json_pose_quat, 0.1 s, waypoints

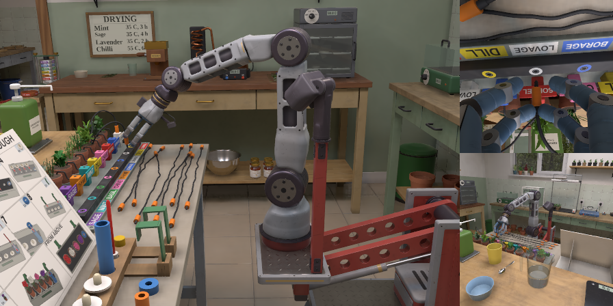R 808 -94 889, 65 -1 -76, 4 100 2, 29, tips 18 -22 147, 18 23 146, -18 9 144, -18 -9 144. Base. Camera 437 1382 1295, 3 -95 -30, -100 -2 -2
{"arm": {"position": [0.808, -0.094, 0.889], "rotation": [0.346, 0.021, 0.938, 0.001], "gripper": 0.029, "thumb": [0.018, -0.022, 0.147], "index": [0.018, 0.023, 0.146], "middle": [-0.018, 0.009, 0.144], "ring": [-0.018, -0.009, 0.144]}, "base": [0.000, 0.000, 0.000]}

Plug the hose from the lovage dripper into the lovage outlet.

{"arm": {"position": [0.809, -0.092, 0.889], "rotation": [0.344, 0.023, 0.939, 0.001], "gripper": 0.030, "middle": [-0.018, -0.005, 0.137], "ring": [-0.018, 0.005, 0.137]}, "base": [0.000, -0.001, 0.000]}
